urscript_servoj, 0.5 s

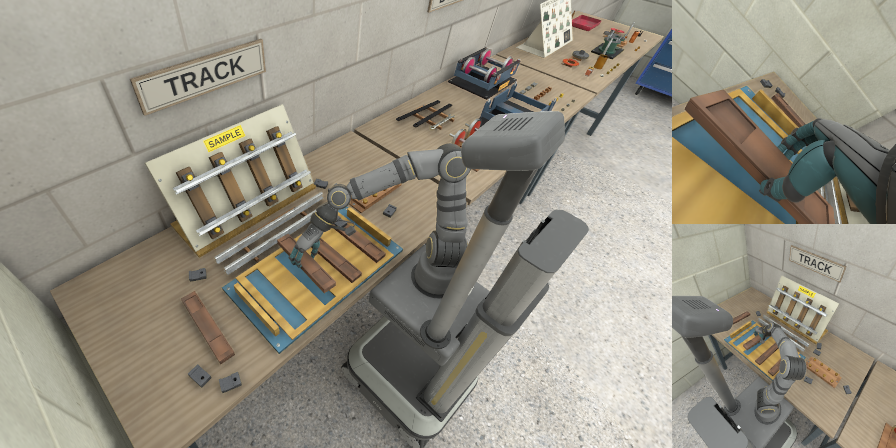R joints 45 23 93 116 14 32 -55, 321 332 87, 1 13 -99, 7 99 14, 37, tips 13 12 104, 18 61 105, 4 61 106. Torso joints 419. Base. Camera -190 747 969, 46 -49 -74, -69 -72 4
servoj([0.7879, 0.3952, 1.6195, 2.0276, 0.2429, 0.5513, -0.9544])
rq_move(140)
set_thumb([0.013, 0.012, 0.104])
set_index([0.018, 0.061, 0.105])
set_middle([0.004, 0.061, 0.106])
set_torso([0.419])
set_base([0.000, 0.000, 0.0000])

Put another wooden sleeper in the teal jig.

servoj([0.5893, 0.4916, 1.4402, 2.0501, 0.1950, 0.4798, -1.0306])
rq_move(185)
set_thumb([0.015, 0.040, 0.097])
set_index([0.017, 0.043, 0.100])
set_middle([0.004, 0.050, 0.102])
set_base([0.000, 0.000, 0.0001])
